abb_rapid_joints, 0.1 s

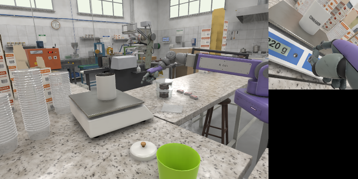R joints 23 97 35 38 -60 -52, 665 -133 1070, 25 9 -97, 91 33 26, 0, tips 33 78 94, 29 110 115, 6 29 74, -8 26 68, -19 29 65. Torso joints 670. Camera 683 921 1326, 8 -96 -26, -100 -7 -3
MoveAbsJ [23.2,97.2,34.5,38.3,-60.3,-51.5], vmax, fine, tool0;
g_MoveTo 0.0;
Set_thumb [32.9,78.2,94.1];
Set_index [29.1,109.9,115.3];
Set_middle [5.6,29.0,74.2];
Set_ring [-8.4,26.4,68.4];
Set_little [-19.4,28.6,64.9];
Set_torso [669.7];

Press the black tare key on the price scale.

MoveAbsJ [23.4,97.6,34.9,38.3,-60.8,-51.4], vmax, fine, tool0;
Set_thumb [32.9,78.1,94.1];
Set_index [29.2,109.9,115.3];
Set_middle [5.2,28.6,74.4];
Set_ring [-8.8,26.3,68.4];
Set_little [-18.5,28.8,64.6];
